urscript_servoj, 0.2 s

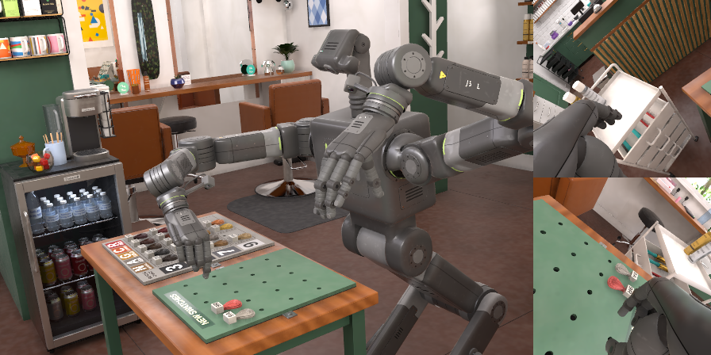R joints 94 23 -86 77 112 -62 -41, 529 11 915, -1 3 -100, 1 100 3, 20, tips 15 22 124, 15 72 126, 6 43 74, -10 40 66, -22 39 60. L joints 3 111 30 98 105 -76 19, 441 434 1148, 0 0 -100, -100 0 0, 96, tips 15 12 123, 21 -106 124, 4 -106 125, -13 -107 122, -28 -104 102. Torso joints 226. Base. Camera 1007 1127 1430, -50 -83 -26, -84 53 -8
servoj([1.6453, 0.4015, -1.5023, 1.3452, 1.9591, -1.0871, -0.7191]) # right
rq_move(202) # right
set_thumb([0.015, 0.022, 0.124]) # right
set_index([0.015, 0.072, 0.126]) # right
set_middle([0.006, 0.043, 0.074]) # right
set_ring([-0.010, 0.040, 0.066]) # right
set_little([-0.022, 0.039, 0.060]) # right
servoj([0.0449, 1.9443, 0.5220, 1.7163, 1.8257, -1.3212, 0.3320]) # left
rq_move(0) # left
set_thumb([0.015, 0.012, 0.123]) # left
set_index([0.021, -0.106, 0.124]) # left
set_middle([0.004, -0.106, 0.125]) # left
set_ring([-0.013, -0.107, 0.122]) # left
set_little([-0.028, -0.104, 0.102]) # left
set_torso([0.226])
set_base([0.000, 0.000, 0.0000])

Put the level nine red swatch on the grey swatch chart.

servoj([1.6570, 0.2172, -1.5169, 1.1838, 1.9410, -1.0740, -0.6972]) # right
set_little([-0.021, 0.040, 0.059]) # right
servoj([0.0445, 1.9436, 0.5214, 1.7184, 1.8250, -1.3200, 0.3339]) # left
